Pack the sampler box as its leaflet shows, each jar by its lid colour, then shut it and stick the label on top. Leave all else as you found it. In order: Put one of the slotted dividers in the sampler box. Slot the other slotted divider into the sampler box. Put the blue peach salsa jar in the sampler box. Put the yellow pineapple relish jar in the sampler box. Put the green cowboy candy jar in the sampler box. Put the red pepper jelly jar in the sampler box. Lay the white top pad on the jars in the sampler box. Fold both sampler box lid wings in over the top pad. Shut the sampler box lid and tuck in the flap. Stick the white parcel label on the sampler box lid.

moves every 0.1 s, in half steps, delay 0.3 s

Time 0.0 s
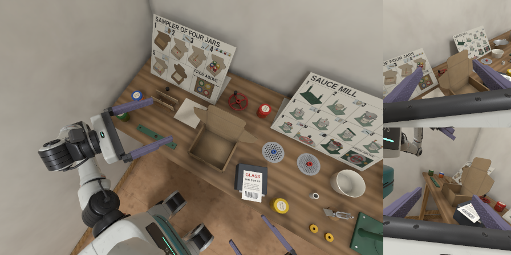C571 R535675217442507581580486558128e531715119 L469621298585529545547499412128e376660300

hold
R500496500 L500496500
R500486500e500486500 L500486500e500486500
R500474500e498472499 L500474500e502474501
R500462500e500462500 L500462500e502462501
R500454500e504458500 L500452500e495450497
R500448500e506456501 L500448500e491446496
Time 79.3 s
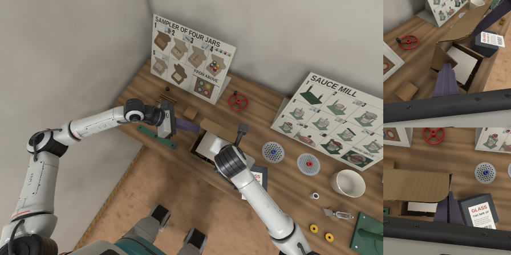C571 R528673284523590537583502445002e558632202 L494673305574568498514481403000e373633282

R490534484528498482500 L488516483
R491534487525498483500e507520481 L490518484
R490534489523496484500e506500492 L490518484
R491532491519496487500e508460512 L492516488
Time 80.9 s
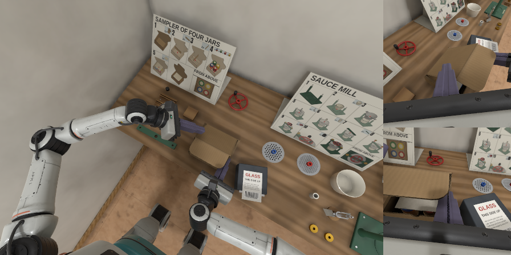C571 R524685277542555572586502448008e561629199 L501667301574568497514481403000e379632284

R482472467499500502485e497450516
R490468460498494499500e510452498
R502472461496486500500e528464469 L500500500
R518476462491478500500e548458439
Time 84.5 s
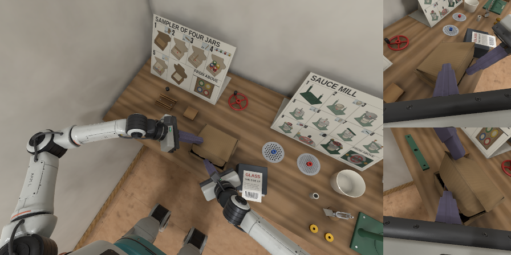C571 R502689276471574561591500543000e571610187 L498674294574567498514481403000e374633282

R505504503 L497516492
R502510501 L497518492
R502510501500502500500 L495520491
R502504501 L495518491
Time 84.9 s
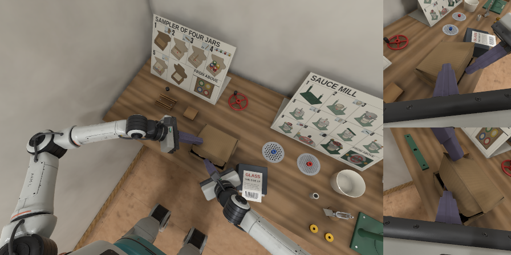C571 R502690276471574561590500543000e571610187 L497675293574567498514481403000e374634282

L494518493
R501498498 L494520493
L494520493
R499496497 L496520494
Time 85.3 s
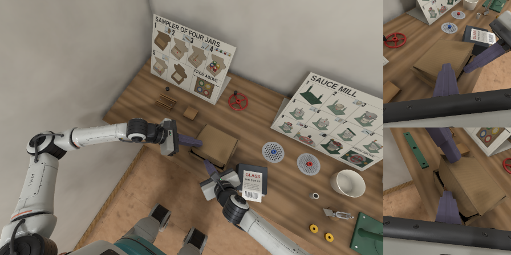C571 R502691275472574560591501542000e571612187 L497678292574567498514481403000e373635281

R494492489 L495522496
R491488481500498500500 L494526495
R505484476495490497500e502458490 L494528493500500500500
R528478478492484494500e500426487 L495532491
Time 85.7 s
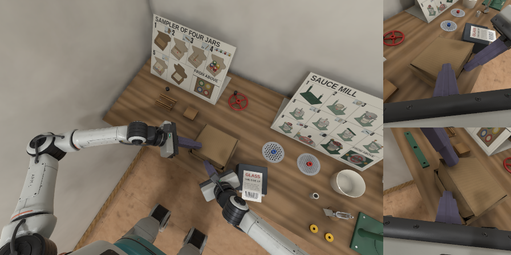C571 R502691274472574561591500542000e572612186 L496682290574567498514481403000e372637280

R545472479489480495500e500422476 L495530496
R552468478486478496500e509452462 L496526498
R547466475490482502528e520494448 L499522497
R535468468495492515500 L501522498
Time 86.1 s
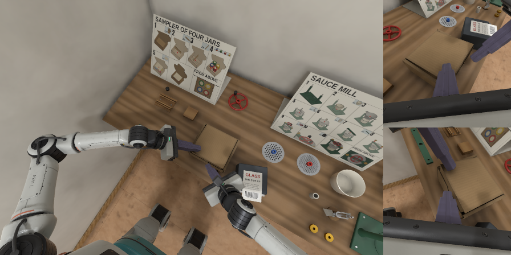C571 R507686269468578553586500551000e572600182 L495688289574567497514481403000e371639279

R528470462500502529500 L501520498
R521472464502508534500
R516476466504512535500 L500496500
R514476469505514536500 L500476500
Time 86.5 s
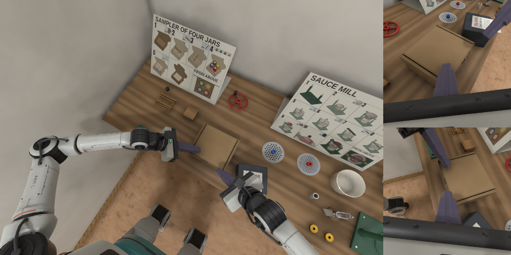C571 R515679263457576548582511556010e578603168 L495693289574567498514481403000e371640278

R515476467505514536500 L503458508502502501500
R517474468504514535500 L510454522506508501500
R519476469504514535500 L516466541510516502500
R518478471504516535500 L522480557513522501500
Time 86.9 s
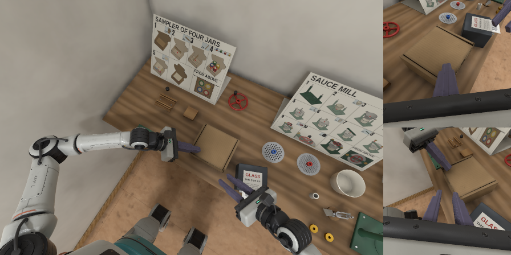C571 R519674256444561556582531549028e580612149 L495688289574567498514481403000e371639279

R518480471501518536500 L525490565514524502500
R520480472499518535500 L526494567516524503500
R522484473500518533500 L522494561516522503500
R521488474498520532500 L517496545513516501500
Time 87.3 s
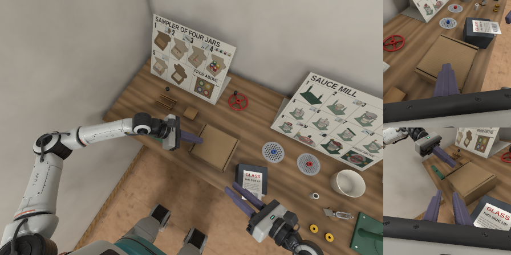C571 R523669249438544564577551539028e579618135 L499683300572569493499490400000e379637282

R520492476495522531500 L511498529509510500500
R518496480493524530500
R520500481491524529500
R521504483489524528500
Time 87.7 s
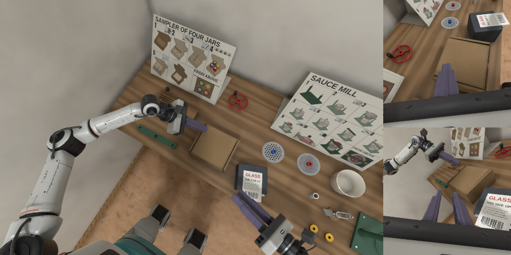C571 R528666243439531573567569527028e576618124 L503682310570571490486499401000e388637284

R520506485486524525500
R519512487485526524500
R517516486483526523500
R518518489482526520500
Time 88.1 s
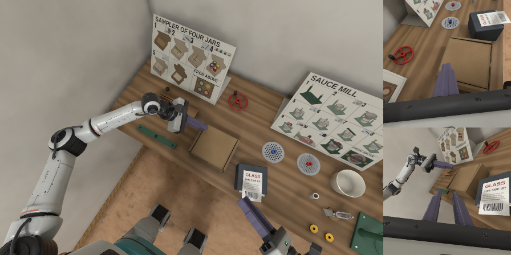C571 R532666239448526581555583509028e573617117 L503682311570571490486500401000e388637284

R518520491480524519500
R516524490480524519500
R518524491480526519500
R518524491478526519500
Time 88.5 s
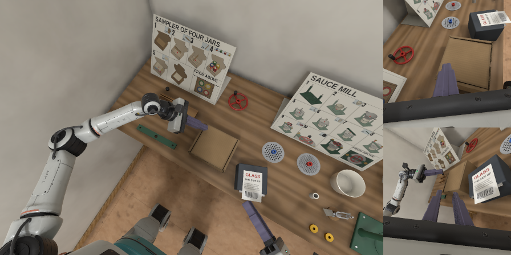C571 R536670237460530587541591488028e571615112 L503682311570571490486500401000e388637284

R515524492477524520500
R516524490478524519500
R516524490480526519500
R518524489480526519500
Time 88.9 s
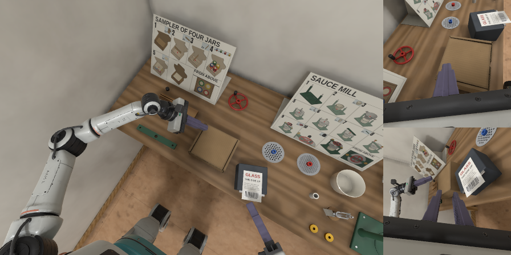C571 R540676235472539588522591467028e569614110 L503682311570571490486500401000e388637284

R516524490480524519500
R514528489479522517500
R510530492483518514500
R506536496490512508500
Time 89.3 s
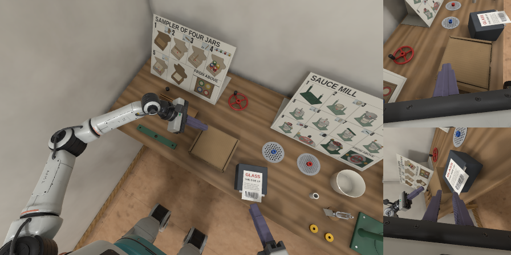C571 R544681232482549585501587450028e569613110 L503682311570571490486500401000e388637284

R503536497
R501522498
R500506500500500500500
hold
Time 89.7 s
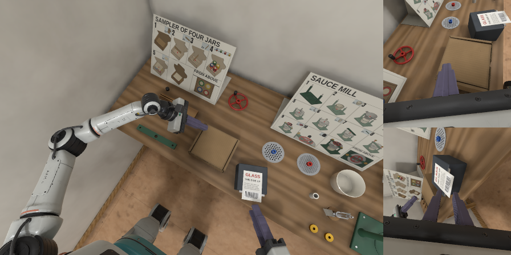C571 R545688231486555582490582443028e570614112 L503682311570571490486500401000e388637284

hold
R502516510
R505530518
R507526528
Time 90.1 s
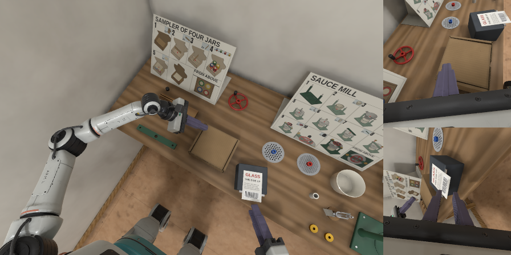C571 R545689231486555582490582444028e570615112 L503682311570571490486500401000e388637284

R506512529
R506500529500500500500
R505492527
R504484520
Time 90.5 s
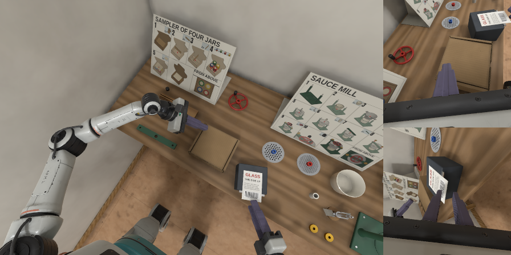C571 R547694236486555582490582444028e573619118 L503682311570571490486500401000e388637284

R502482510
R501486503
hold
hold
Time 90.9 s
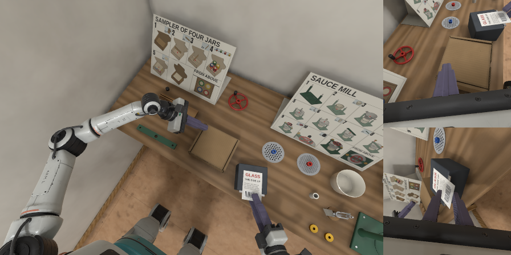C571 R547691241486555582490582443028e574619121 L503682311570571490486500401000e388637285

R500500500500500500472
hold
hold
hold
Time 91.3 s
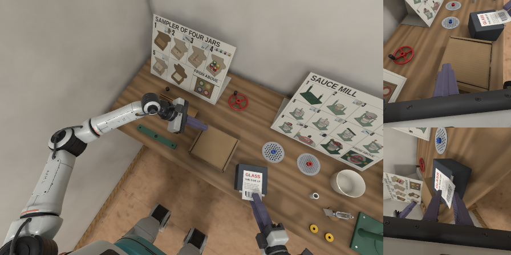C571 R548690241486555582490582443028e574619120 L503682311570571490486500401000e388637284

hold
hold
R500498500
R500480504
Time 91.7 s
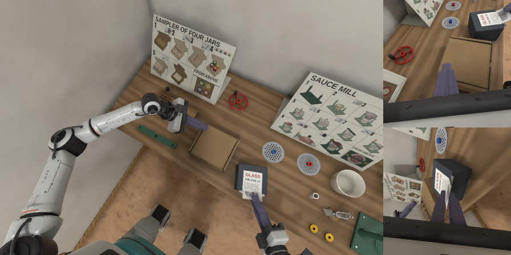C571 R548690241486555582490582444000e574619120 L503682311570571490486500401000e388637284

R502456510
R504442520
R503438526
R500432533502502501500
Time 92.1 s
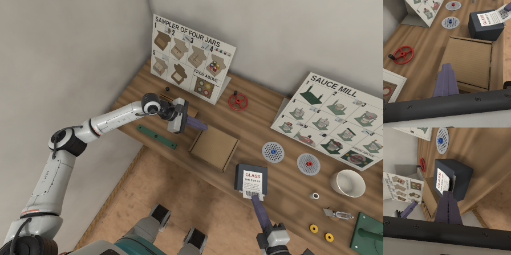C571 R548686242486555582490582443000e574618120 L503682311570571490486500401000e388637284

R496432542500504500500
R479452559500512500500e519516559
R464478574500520500500e525536593
R456494581500526500500
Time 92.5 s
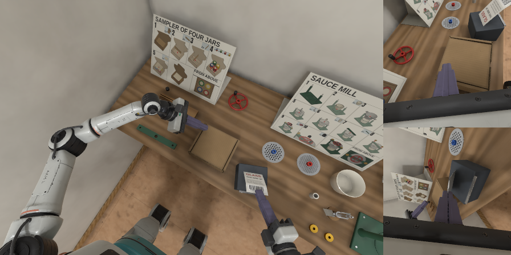C571 R548672249487555582489582443000e575617123 L503682311570571490486500401000e388637284

R453496586502528501500
R450498585502528501500
R445502580502526501500
R437504574500520500500
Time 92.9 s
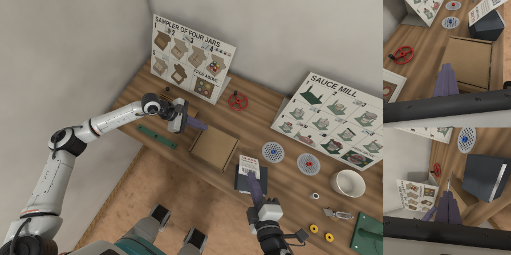C571 R539669266501556583480582446000e579626147 L503682311570571490486500401000e388637284

R429506566500514500500
R422510559501508498500
R420512549500504500500e447520595
R435510536
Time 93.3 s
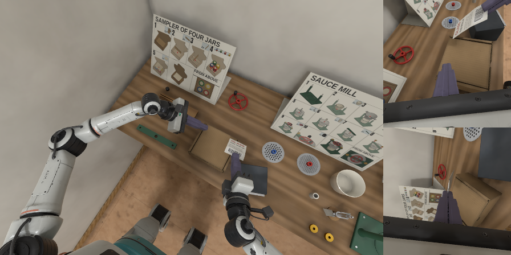C571 R525669282514555582471582450000e572636177 L503682311570571490486500401000e388637284

R453506525
R477504511
hold
R500500500
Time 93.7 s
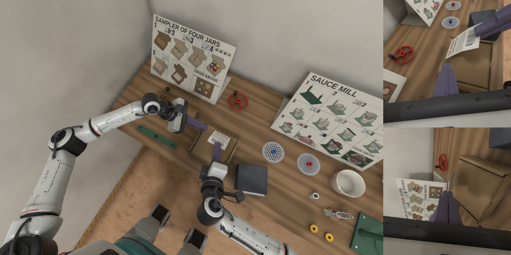C571 R511671291516555582471582450000e563639193 L503682311570571490486500401000e388637285

hold
R498504499 L499500502
R497522497501500498500
R495542491 L503500497
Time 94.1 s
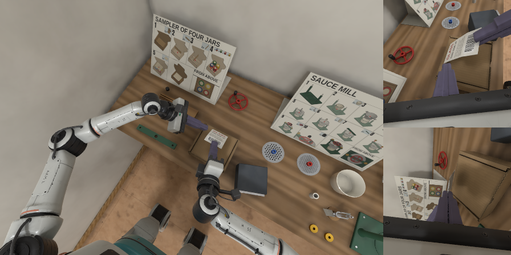C571 R510671291515555582471582450000e562639194 L503682311570571490486500401000e388637285

R489550482 L521508488
R486550474 L542516476502502501500
R487548476 L559524468
R492544485 L563526463e550504501
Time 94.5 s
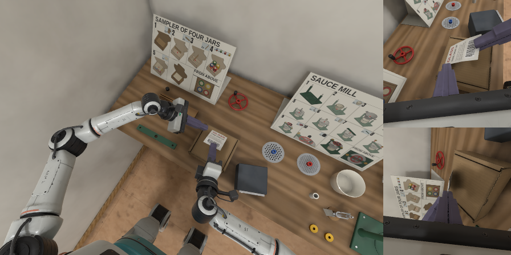C571 R509679289516555582471582451000e561644192 L505683310570570490486499401000e389637285

R494538493 L548528472
R497530497 L527528484
R499518497 L512530492
R500506500498500499512 L506526496
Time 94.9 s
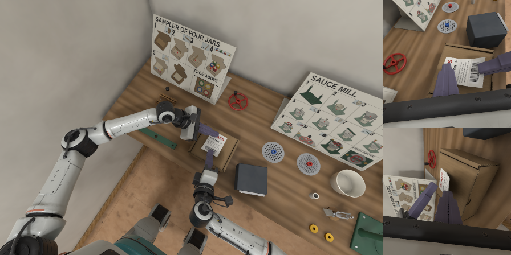C571 R507688285516555582471582451000e559649190 L517688303570571490485500401000e399638285

L501514498
R500498500
L499512497
hold
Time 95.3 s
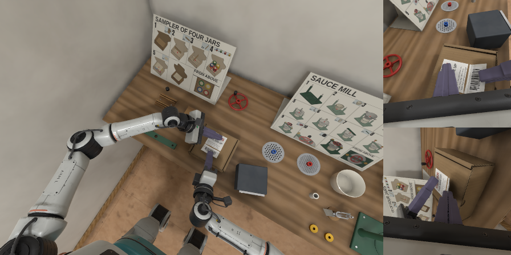C571 R507691285516555582471582450000e559650189 L519692302570570490486501401000e401640284

hold
R499500497
R492494485
R485488471500500500540e503498499
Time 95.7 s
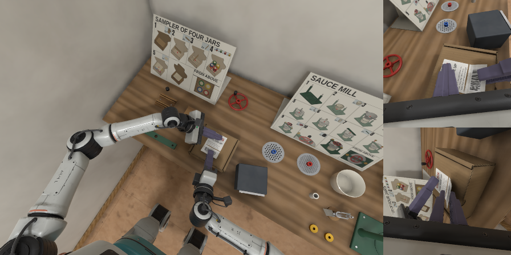C571 R507690285516555582472582450012e559650189 L519692302571570490486501401000e400641284

R491486467500496496540
R502484472500490491540 L499510497
R513484477499484484540 L496502494
R523482480499480478540 L493494486
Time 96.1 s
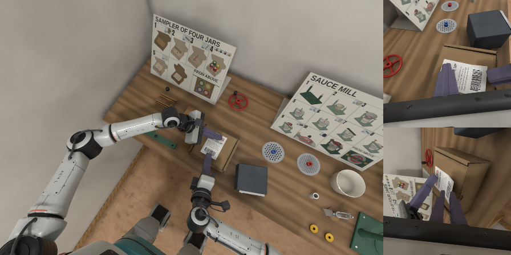C571 R504688280516555582473582450012e560650189 L519692302571570490486501401000e400641284

R529478480498476475529 L483492470
R530478479498476475500 L475494460
R530478479498476475500 L478508466
R529480480498476475500 L489518482
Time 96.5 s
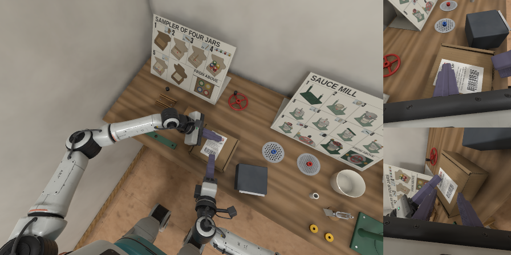C571 R509684275512553584494585447060e567643183 L517691299570571490486500401000e398640284

R529480480498476477500 L495516491
R530480479498476477500
R530480479500476476500 L495502491
R528480478500474476500 L490494484
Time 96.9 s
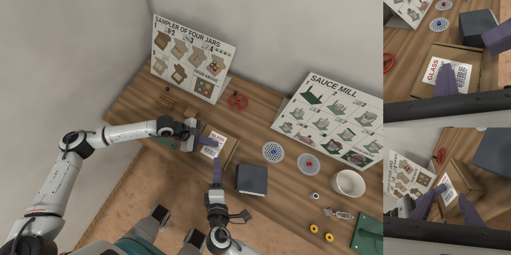C571 R515679270506553585519583447060e574634174 L514692294571570491486501401000e393641284

R530480479498476475500e519448449 L481492469
R530480479498476475500e515448449 L476494460
R529480480498476475500e509462447 L480508467
R527482480498478477500e507468448 L490518480
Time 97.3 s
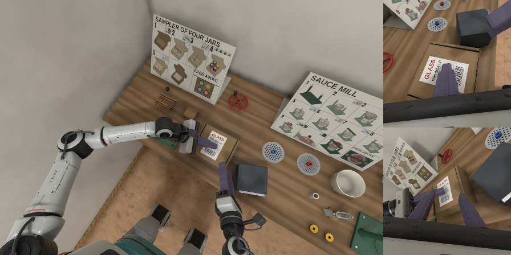C571 R522675266500553585543577453060e579624162 L512691290570571490486500401000e391640284

R521486483498482481500e502474461 L495516491
R514490489499488488500e502480472 L497508497
R509496495501494494500 L492490498
R503498499501498498500 L484466501498500504540
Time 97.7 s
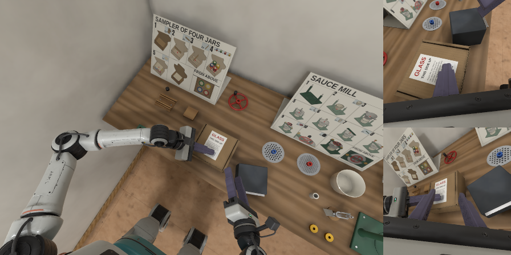C571 R527671261495554584563567461060e580616152 L509692286571570491486501401000e387641283

L474444514500500500540
L459442523500500500540
L439452531500500500540
L427460539500502500540
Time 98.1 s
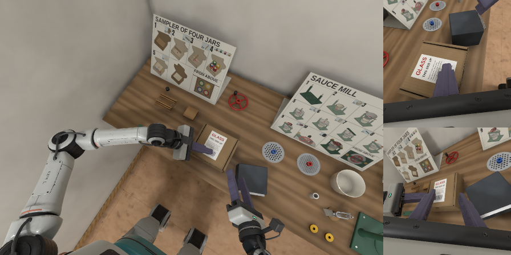C571 R528670261494554584566565463060e580615150 L506686287570571490486501401000e384637284

L421466543500502500539
L426468541
L441474532
L460484524
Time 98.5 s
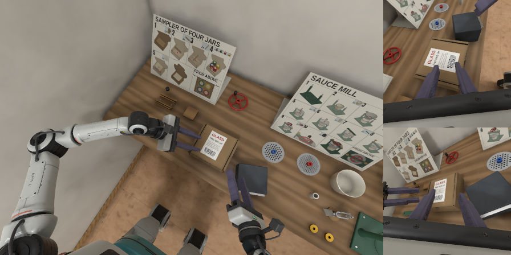C571 R528670261494554584566566463060e580615150 L491677295570571490486501401060e371632281

L481492513
hold
L500500500
hold
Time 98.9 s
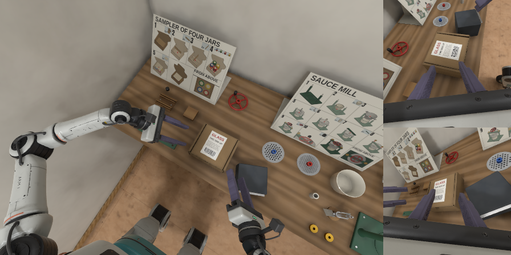C571 R528670261494554584566566462060e580615150 L481673300570571490485501401060e365630279

hold
hold
hold
hold
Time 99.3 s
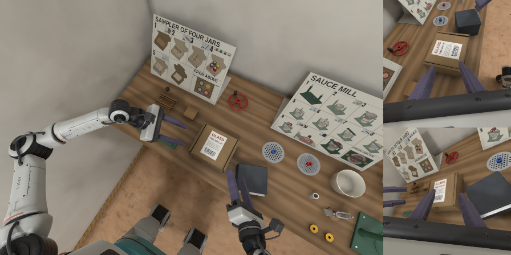C571 R528670261494554584566566462060e580615150 L481673300570571490485501401060e365630279

hold
hold
hold
hold
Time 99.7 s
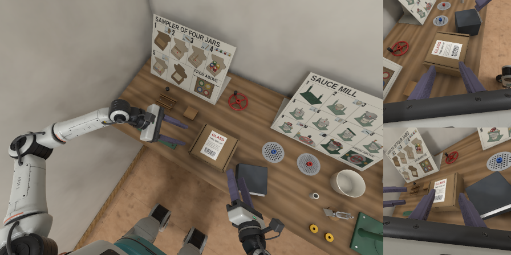C571 R528670261494554584566565462060e580615150 L481673300570571490485501401060e365630279

done
